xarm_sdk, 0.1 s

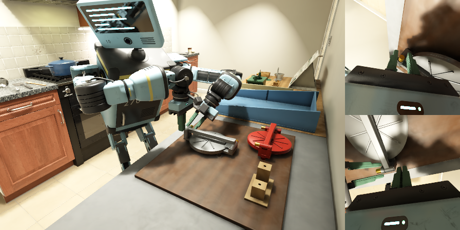R 475 12 92, 0 0 -100, 39 -92 0, 3. L 448 84 63, -14 -66 -74, 82 34 -46, 24. Base. Camera 1063 -402 452, -78 49 -39, 54 84 -3
right.set_servo_cartesian([474.9, 12.0, 91.6, -179.9, -0.3, 23.1])
right.set_gripper_position(23)
left.set_servo_cartesian([447.9, 84.0, 62.8, -148.3, 29.7, 129.2])
left.set_gripper_position(185)
base.move(0.0, 0.0, 0.0)

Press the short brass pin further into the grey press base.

right.set_servo_cartesian([468.1, -7.4, 125.6, -179.9, -0.3, 23.1])
right.set_gripper_position(332)
left.set_servo_cartesian([444.5, 89.8, 73.8, -148.3, 29.8, 129.2])
left.set_gripper_position(183)
base.move(-0.1, 0.1, 0.0)
